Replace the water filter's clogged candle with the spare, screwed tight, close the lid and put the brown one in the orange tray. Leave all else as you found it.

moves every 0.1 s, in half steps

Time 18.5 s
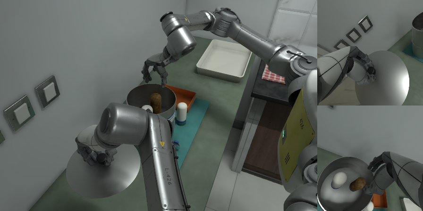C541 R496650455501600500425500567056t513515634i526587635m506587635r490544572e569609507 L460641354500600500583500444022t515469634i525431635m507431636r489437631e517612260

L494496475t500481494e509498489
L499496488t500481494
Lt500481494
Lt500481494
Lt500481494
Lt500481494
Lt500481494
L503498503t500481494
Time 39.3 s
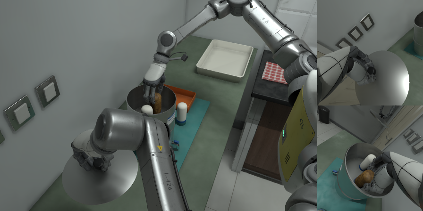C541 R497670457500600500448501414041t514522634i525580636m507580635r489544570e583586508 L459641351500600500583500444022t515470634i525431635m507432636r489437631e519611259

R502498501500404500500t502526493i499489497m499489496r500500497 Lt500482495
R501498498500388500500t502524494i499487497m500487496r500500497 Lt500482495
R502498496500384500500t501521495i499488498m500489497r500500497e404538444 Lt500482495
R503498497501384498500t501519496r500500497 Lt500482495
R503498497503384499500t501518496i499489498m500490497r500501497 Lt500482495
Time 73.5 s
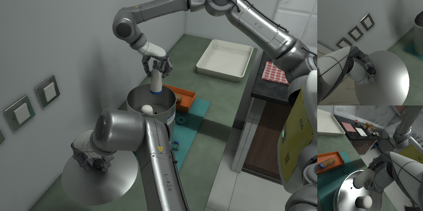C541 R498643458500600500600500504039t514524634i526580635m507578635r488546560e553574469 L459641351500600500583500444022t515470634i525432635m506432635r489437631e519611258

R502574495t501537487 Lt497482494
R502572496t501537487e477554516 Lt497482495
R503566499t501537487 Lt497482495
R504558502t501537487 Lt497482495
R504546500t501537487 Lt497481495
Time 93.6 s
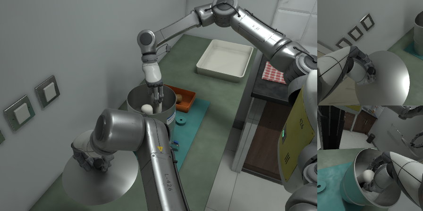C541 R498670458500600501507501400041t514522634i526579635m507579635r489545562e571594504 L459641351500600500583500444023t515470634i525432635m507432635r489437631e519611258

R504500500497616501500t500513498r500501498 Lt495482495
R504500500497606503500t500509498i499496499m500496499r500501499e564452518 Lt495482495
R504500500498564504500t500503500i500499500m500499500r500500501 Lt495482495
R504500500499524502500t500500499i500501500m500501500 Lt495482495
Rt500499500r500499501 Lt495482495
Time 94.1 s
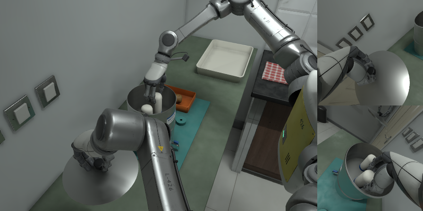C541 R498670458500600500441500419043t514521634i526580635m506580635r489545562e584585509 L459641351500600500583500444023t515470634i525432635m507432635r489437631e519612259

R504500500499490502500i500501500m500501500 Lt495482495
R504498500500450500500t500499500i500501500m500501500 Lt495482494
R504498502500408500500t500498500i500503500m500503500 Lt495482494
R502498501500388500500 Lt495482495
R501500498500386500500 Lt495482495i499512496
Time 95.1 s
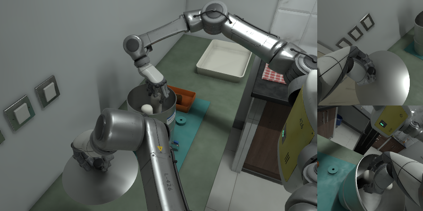C541 R498670458499600499581500442049t513518634i525583635m506584635r489544567e555599491 L459641351500600500583500444022t515470634i526432635m507432635r489437631e519611258

R501498498503386497500r500500504e446490421 Lt495481495
R503496499504386500500 Lt496481495
R504496500504396500500t500502500i500498500m501498500 Lt496482495
R504496500503436499500t501505500i500495500m501495500 Lt496482494m499505498
R502496501503476499500m500495500 Lt496482494
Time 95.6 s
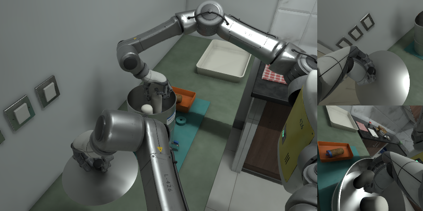C541 R498670458500600499596500526046t513519634i525581635m507582635r489544571e548594478 L459641350500600500583500444022t515470634i526432635m507432636r489437631e519611258

Rt500500501i501500500m500499500 Lt496482494
Rt501510499i500496500m500497499r500500499 Lt496482495
R504498502t502523495i499490498m500491497r500500497 Lt496482495
Rt503532490i498484496m499486495 Lt496482495
R504498502500510500500t502526493i499487497m499488496r500500497 Lt496482495
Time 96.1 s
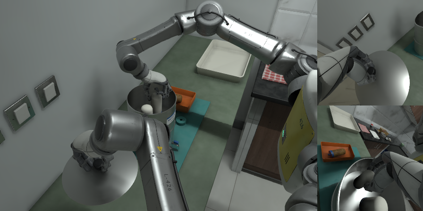C541 R497670458500600500596500528041t514522634i526579635m507579635r489544569e547594478 L459641351500600500583500444022t515470634i526432635m507432635r489437631e519611258

R505498502500550500500t502524494i499486497m500487497r500500497 Lt496482495
R505498502499590502500t501522495i499487498m500488497r500500497 Lt496482495
R505498502499610502500t501520496i498489498m500490498r500501497e520530544 Lt496482495
R505498502499614502500t501517496i498491498m500492498r500501497 Lt496482495
R504500502499616502500t501514498i498493499m500494499r500501497 Lt496482495
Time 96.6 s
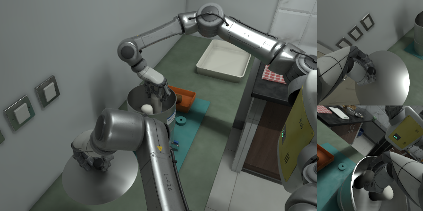C541 R498670458500600501590501456041t514522634i526579635m507579635r489545564e552598487 L459641351500600500583500444022t515470634i526432635m507432635r489437631e519611258

R504500502497616501500t500512498i499494499r500501497e559506570 Lt496482495
R505498502497616501500t500511498m500495499 Lt497482495
R504500502497616501500t500512498r500501498 Lt497482495
R504500502497616503500t500511498r500501499e584478562 Lt497482495
R505500502498616504500t500512498 Lt497482495
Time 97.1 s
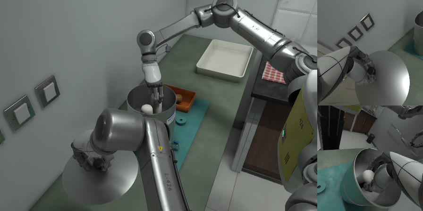C541 R497670458501600501507501400042t514521634i526579635m507579635r489546561e571595504 L459641351500600500583500444022t515470634i526432635m507432635r489437631e519611258

R505500502498616504500t500512498 Lt497482495m500505499
R504498502498604504500t500509498i499495499m500496499 Lt497482495
R504498500497564503500t500503500i500499500m500499500 Lt497482495
Rt500499500i500501500m500501500 Lt497482495m500505498
R504500500500504500500 Lt497482495
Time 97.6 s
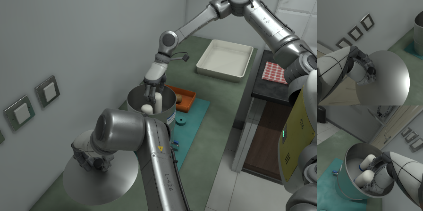C541 R498670458500600499440500420044t514520634i526580636m507580635r489546560e584587510 L459641351500600500583500444022t515470634i526432635m507432636r489437631e519611259

R504500500502490501500t500499500i500501500m500501500 Lt497482495
R504498500502450501500t500499500i500501500 Lt497482495
R503498499500408500500t500497500i500502500m500502500 Lt497482495
R502500501498388499500m500502500 Lt497481495
R500500500501384498500e405540449 Lt497481495i497512496
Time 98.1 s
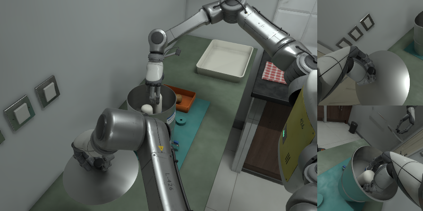C541 R498670458499600500491500400049t513518634i526583636m507583635r489546560e575595507 L459641351500600500583500444022t515470634i526432635m507432636r489437631e519611259

R501498498501386498500t500499500r500498504 Lt497482495
R502496496501386498500t500501500 Lt497482495
R503498497503386499500r500498505 Lt497481495
R503496497503384499500r500499505e420506414 Lt497481495
R503496499503384497500r500499505 Lt498481495
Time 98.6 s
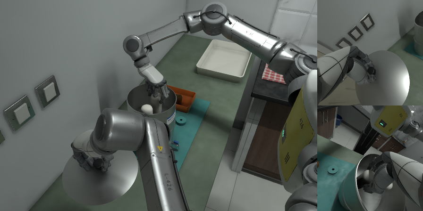C541 R498670458499600499581500442049t513518634i526583636m507583635r489544566e555599491 L459641351500600500583500444022t515470634i525432635m507432636r489437631e519611258

R503496499503386497500r500500505 Lt498481494
R503498499504386500500r500500503 Lt498481494
R504498500504396500500t500502500i499497500m500498500r500500502 Lt498481494
R504496500503436499500t501505500i499495500m500495500 Lt497482495
R504496502503476499500t501505500m500495500 Lt497482495
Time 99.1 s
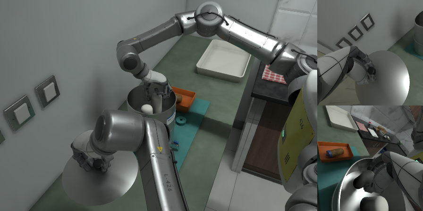C541 R498670457500600499597500526046t513519634i525580636m507582635r489543571e548595479 L459641351500600500583500444022t515470634i525432635m507432636r489437631e519611258

Rt500505499i500498499m500498499 Lt497482495
R504498502502510501500t501517497i499493499m500495498r500500498e493502490 Lt498481495
R504498502500550500500t502528493i499488497m500489496r500500497 Lt498481495
R504498502499590502500t502528492i499487497r500500497 Lt498481494
R505498504499612502500t502527493i499485497m500487497r500500497 Lt498481494
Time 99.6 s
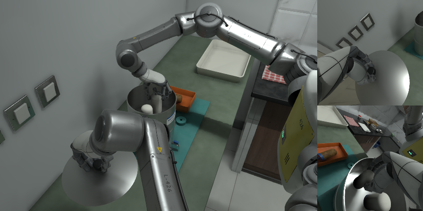C541 R497670457500600500600500495040t514523634i526579635m507579635r489543569e548597481 L459641351500600500583500444022t515470634i525432635m507432636r489437631e519611258

R505498504499616502500t502524494i498486497m499488497r500500497e530524555 Lt498481494
R505498502497616501500t501522495i498487498m499490498r500500497 Lt498482495
R505500502497616501500t501520496i499490498m500492498r500501497 Lt498482495
R505500502497616501500t501517496i499491498m500493498r500501497e571494571 Lt498482495
R505500502499616502500t501515497i499493499m500495499r500501497 Lt498481495
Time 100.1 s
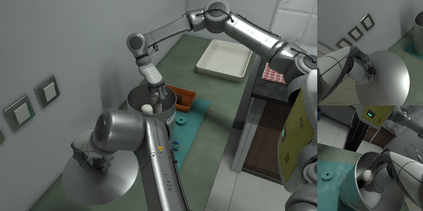C541 R497670458500600501547501412041t514522634i526579635m507578635r489544564e562598498 L459641351500600500583500444022t515470634i525432635m507432636r489437631e519611258

R505500502499616502500t501513498i499494499m500496499r500501497 Lt498481494
R505500502497616503500t501513498 Lt498481494
R505500502497616503500t501514498r500501498 Lt498481494
R506500501498606504500t500510498i499495499m500497499r500501499e564450518 Lt498482495
R506498501498564504500t500503500i500498500m500499500r500500501 Lt498482495
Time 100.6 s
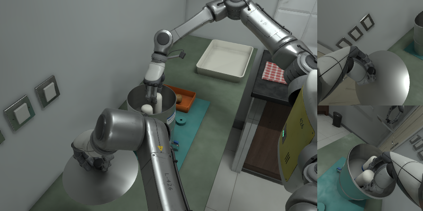C541 R497670458501600501449501414041t514522634i526579635m507579635r489546560e582588509 L459641351500600500583500444022t515470634i525432635m507432636r489437631e519611258

R504498500499522502500t500499500i499500500m500499500 Lt498482495
Rt500499500i500501500m500499500r500499501 Lt498481495
R504500500500490500500t500499500m500501500 Lt498481494
R504500500500450500500t500499500i500501500 Lt498481494
R504500500500410500500t500497500i500502500m500503500 Lt498481494
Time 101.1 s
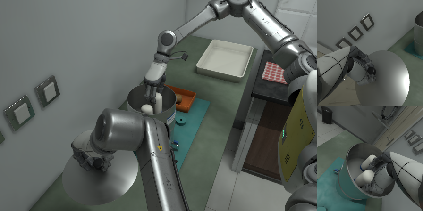C541 R498670458500600501453501412046t513520634i526581635m507581635r489545562e582589509 L459641351500600500583500444022t515470634i525432635m507432636r489437631e519611259

R502500501498390499500 Lt498482495
R500498500498386499500i500501500 Lt498482495
R501498498501386498500e402530434 Lt498482495
R503498497503386499500 Lt498481495
R503496497503386499500r500500502 Lt498481494
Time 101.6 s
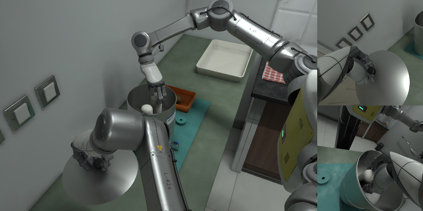C541 R498670458499600499551500414050t513517634i525583635m507583635r489545562e562599498 L459641351500600500583500444022t515470634i525432635m507432636r489437631e519611259

R503496497503384499500t500501500r500499504 Lt498481494
R503496499503384497500r500499506 Lt498481494
R503496499505386498500r500499506e447484422 Lt498482495
R503498499504386500500t500501500r500499505 Lt498482495
R503496499504396500500t500502500i500498500m500498500r500500504 Lt498481495
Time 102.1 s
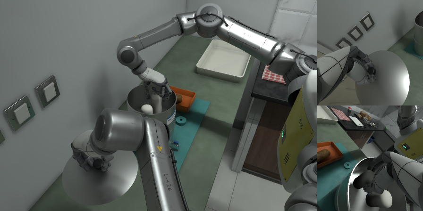C541 R498670458499600499600501500049t513518634i525583635m507583635r489543569e549597481 L459641351500600500583500444022t515470634i525432635m507432636r489437631e519611258

R504496500503436499500t501505500i500495500m500495500 Lt498481495
Rt501505500 Lt498481494
Ri500499500m500499500 Lt498481494
R503498503502500501500t501518497i499493499m500495498r500500498 Lt498481494
Rt503529492i499487497m500489496r500500497 Lt498481494
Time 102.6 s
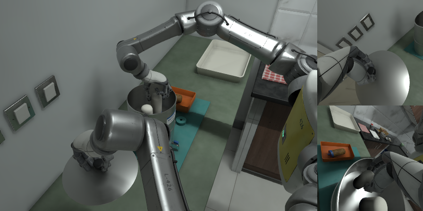C541 R498670458500600499596500528043t514521634i525580635m507579635r489544571e548594478 L459641351500600500583500444022t515470634i525432635m507432636r489437631e519611259

Rt502529492m500488496r500500497 Lt498481495
R503498503500510500500t502526493i499487497m500488497r500500497 Lt498481495
R505498504500550500500t501522495i498488498m500489498r500500497 Lt498481495
R505498504500590500500t501519496i498490498m500490498r500500497 Lt498481494
R505500504499610502500t501517496i499491498m500493498r500501497e518532543 Lt498481494
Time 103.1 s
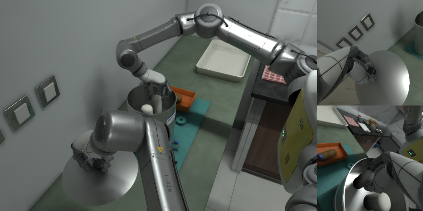C541 R498670457500600500600500495041t514522634i526579635m507578635r489544566e548598481 L459641351500600500583500444022t515470634i525432635m507432636r489437631e519611258

R505500504499616502500t501514498i499493499m500495499r500501497 Lt498481494
R505500502499618502500t500511498i499494499m500496499r500501497 Lt498481494
R505500502497616501500t500511498r500501497e559504570 Lt498481494
R505500502497616501500t501511498i499495499 Lt498481494
R505500502497616501500t501512498r500501498 Lt498481494
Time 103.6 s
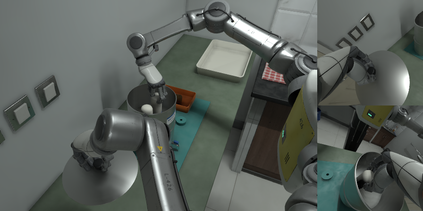C541 R497670458500600501547501412042t514521634i526579635m507579635r489545561e562598498 L459641351500600500583500444022t515470634i525432635m507432636r489437631e519611258

R505500502499616502500t501514498i499494499m500495499r500501499 Lt498481495
R505500502498616504500t501516497i499493499m500494499e586470552 Lt498481495
R505500502498616504500t501517497i499492499 Lt498481495
R506498501497606503500t501512498i500495499m500495499 Lt498481494
R504498500497564503500t500503500i500498500m500498500 Lt498481494
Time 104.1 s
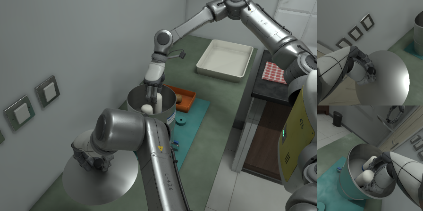C541 R497670458501600501449501414041t514522634i526579635m507579635r489546560e583589510 L459641351500600500583500444022t515470634i525432635m507432636r489437631e519611258

R504500500t500499500i499500500m500500499 Lt498481494
R504500500500504500500t500499500i499500500m500500499 Lt498481494
R504500500500492500500t500499500i500501500m500501500 Lt498481494
R504498500500450500500t500499500i500501500m500501500 Lt498481494
R504498500500408500500t500497500i500502500m500502501 Lt498481494
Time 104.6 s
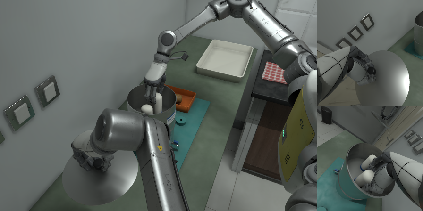C541 R498670458500600500453500412046t513520634i526581636m507581635r489546560e583590510 L459641351500600500583500444022t515470634i525432635m507432636r489437631e519611259

R502500501500390500500i500502500m500502500 Lt498481494
R500500500500386500500i500501500e405538449 Lt498481495
R501498498501386498500 Lt498481495
R502496496501384498500m500499500 Lt498481495
R503496497503386499500r500500501 Lt498481494i499512496
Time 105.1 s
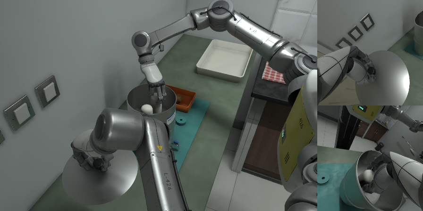C541 R498670458499600499551500414050t513517634i525583636m507583635r489546560e562600499 L459641351500600500583500444022t515470634i525432635m507432636r489437631e519611259

R503496497503386497500t500501500r500498505 Lt498481494
R503496497503384497500r500497507e431496414 Lt498481494
R503496499504384500500r500497507 Lt498481494
R503496499504386500500m500501500r500499506 Lt498482494
R503496499504396500500t500503500i500497500m500498500r500500504 Lt498482494
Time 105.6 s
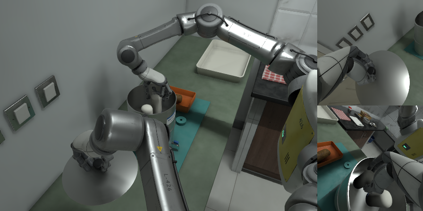C541 R498670458499600498600501500049t513518634i525583636m507583635r489543569e549597482 L459641351500600500583500444022t515470634i526432635m507432636r489437631e519611258

R504496500503436499500t501505500i500495500m500495500 Lt498482495
R504496502503478499500t501505500 Lt498481495
R503498503t500505499i500498499m500499499 Lt498481495
R503498503502510501500t501516497i499493499m500495498r500500498 Lt498481495
R504498502502550501500t502526493i499488497m500490496r500500497 Lt498481494
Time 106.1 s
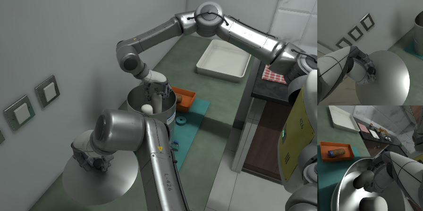C541 R498670457500600500597500525042t514521634i525580635m507580635r489543571e548595479 L459641351500600500583500444022t515470634i526432635m507432636r489437631e519611258

R504498502500590500500t502526494r500500497e505530522 Lt498481494
R505500504500610500500t502525494i499486497m499488497r500500497 Lt499481494
R505498504499616502500t502523495i498488498m499489498r500500497 Lt499481495
R505500502499616502500t501522495m500490498r500500497 Lt499482495
R505500502497616501500t501520496i499490498m500492498r500501497 Lt499482495i497512496
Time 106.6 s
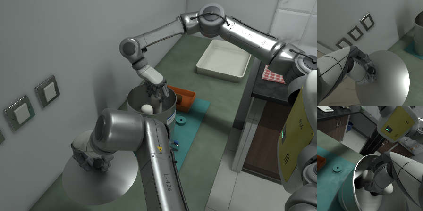C541 R497670457500600501578501438040t514522634i526579635m506578635r489544566e555600491 L459641351500600500583500444022t515470634i526432635m507432636r489437631e519611258

R505500502497616501500t501518496i499491498m500493498r500501497e571494571 Lt499481494
R505500502499616502500t501516497i499493499m500495499r500501497 Lt499481494
R505500502499616502500t501514497i499494499r500501497 Lt499481494
R505500502497616503500t501513498m500496499 Lt499481495
R505500502497616503500t501513498r500501499e581460539 Lt499481495
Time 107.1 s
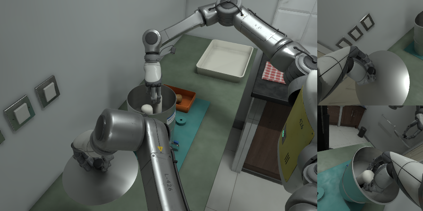C541 R497670458501600501486501401041t514521634i526579635m507578635r489545561e575595507 L459641351500600500583500444022t515470634i525432635m507432636r489437631e519611258

R506500501498606504500t500509498i499496499m500497499 Lt499481495
R506500501498566504500t500502500i500498500m500499500 Lt499481494
Rt500499500i500499500m500499500r500499501 Lt499481494
Rt500499500i500501500m501500500 Lt499481494
R504500500500490500500t500499500m500501500 Lt499481494
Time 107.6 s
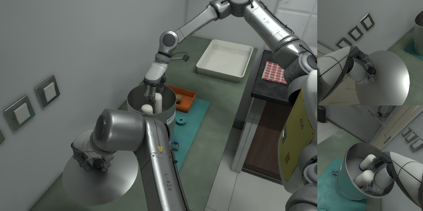C541 R498670458500600500441500419044t514520634i526580635m507580635r489545561e585587510 L459641351500600500583500444022t515470634i525432635m507432636r489437631e519611259

R504500500500450500500t500499500i500501500 Lt499481495
R503498499500410500500t500497500i500502500m500502500 Lt499481495
R502498501501390498500i500502500m500502500 Lt499481495
R500498500501386498500 Lt499481494
R501498498501384498500 Lt499481494
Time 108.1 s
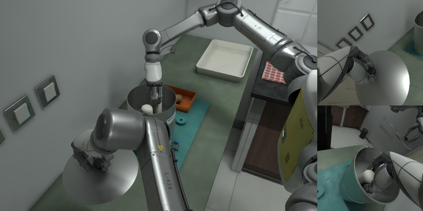C541 R498670458499600500512500401050t513517634i526583635m507583635r489545562e571598505 L459641351500600500583500444022t515470634i525432635m507432636r489437631e519611259

R502498496501386498500m500499500e403524424 Lt499481494
R503496497501386498500r500500501 Lt499481494
R503496497503386499500t500501500r500499505 Lt499481494
R503496499505386498500r500499506 Lt499481494
R503496499505386498500m500501500r500499506e446484421 Lt499481495
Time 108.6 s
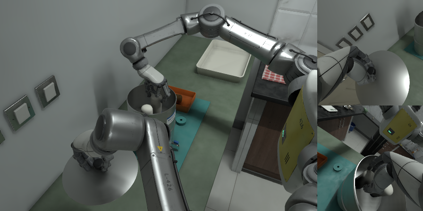C541 R498670458499600498592500460049t513518634i526583635m507582635r489544566e552601488 L459641351500600500583500444022t515470634i525432635m507432636r489437631e519611258

R503496499504386500500r500500505 Lt499481495
R503496499503396499500t500502500i500498500m500498500r500500504 Lt499481495
R504496500503436499500t501506500i500494500m500494500 Lt499481494
Rt501509500i500491500m500491500 Lt499481494
R503498503504496502500t500501500i500495500m500495500 Lt499481494
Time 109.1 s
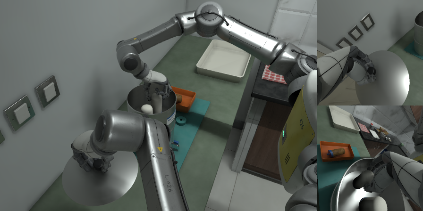C541 R498670457500600499596500528043t514520634i526579636m507579636r489544571e548595479 L459641351500600500583500444022t515470634i525432635m507432636r489437631e519611258

R501500503502504501500t501508499m500497499r500500499 Lt499481494
R501500503502526501500t502524494i499490497m500491496r500500497 Lt499481494
R501500503500544500500t504538488i498483495m499484494 Lt499481494
R503500503500534500500t504540486i497481494m499482493r500500497 Lt499481494
Rt504539487i497479495m499480493r500500497 Lt499481495
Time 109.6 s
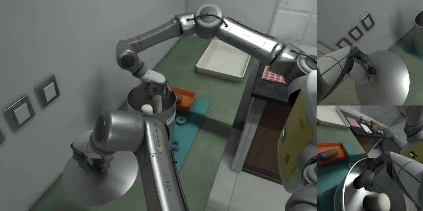C541 R498670457500600500600500507039t514523634i526579635m506578635r489544568e548597480 L459641351500600500583500444022t515470634i525432635m507432636r489437631e519611258

Rt504539487r500500497 Lt499481495i498512496
Rt504539486r500500497 Lt499481495
R503500503500504500500t504539486r500501497 Lt499481494
R503500503500516500500t504539486r500501497 Lt499481494
R503500503500530500500t504538487r500501497 Lt499481494
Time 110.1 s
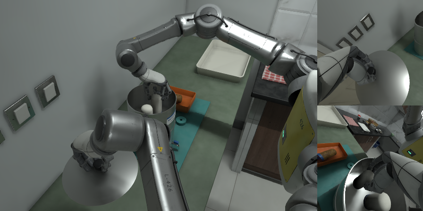C541 R498670457500600500600500502039t514523634i526578636m506578635r489544564e548598481 L459641351500600500583500444022t515470634i525432635m507432636r489437631e519611258

R505500504499538502500t503537487m500482493r500501497 Lt499481494
R505500504499540502500t503537488i497480495 Lt499481494
R504500502500540500500t503536488m501482494r500501499 Lt499481494
R504500502500538500500t503536488i498481495m501483494r500501499 Lt499481495
R503500503499538502500t503535488 Lt499481495
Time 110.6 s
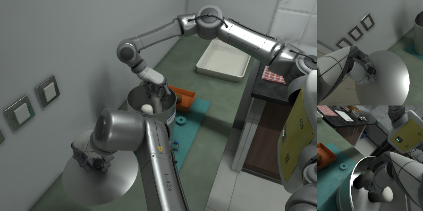C541 R498670457500600500595500469039t514522634i526578636m507578635r489546561e550600485 L459641351500600500583500444022t515470634i525432635m507432636r489437631e519611258

R505500504499540502500t503535489i497482495e512506518 Lt499481495
R505500504500540500500t502534489 Lt499481494
R505500504500540500500t502534489m499484494 Lt499481494
R505500504497540501500t503534489 Lt500481494
R505500504497538501500t503534489 Lt499481494
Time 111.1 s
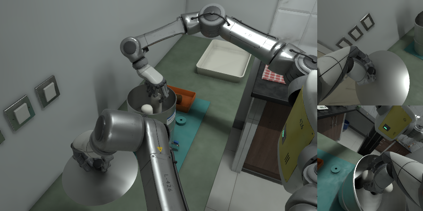C541 R497670457500600500579500439040t514522634i527578635m507578635r489546560e554601491 L459641351500600500583500444022t515470634i525432635m507431636r489437631e519611258

R505500504500524500500t503535489 Lt499481494
R505500502500512500500t503536488 Lt499481495
Rt503536488m499485495 Lt499481495
Rt503536488 Lt500481495
R504498500500500500500t503536488 Lt500481494
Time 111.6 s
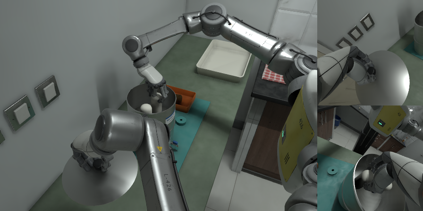C541 R497670458500600500573500432039t514522634i527578635m507577634r489546560e556601493 L459641351500600500583500444022t515470634i525432635m507432636r489437631e519611258

Rt503536488 Lt500481494
Rt503536488 Lt500481494
Rt503536488 Lt500481494
R504498500500500500500t503536488 Lt500481495
Rt503536488 Lt500481495
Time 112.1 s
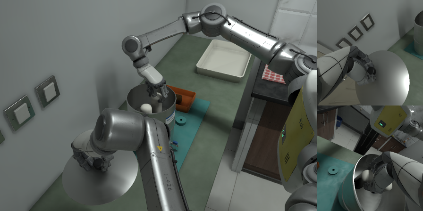C541 R497670458500600500575500434039t514522634i526578635m507576634r489546560e555601492 L459641351500600500583500444022t515470634i525432635m507432636r489437631e519611258

Rt503536488 Lt500481495
Rt503536488 Lt500481494
Rt503532490i497484496m500487496 Lt500481494
R504498502500500500500t501515497i499493498m500494498 Lt500481494
R505500502499496502500t500499500i500501500m499500500 Lt500481495
R505500502499496502500m500501500 Lt500481495
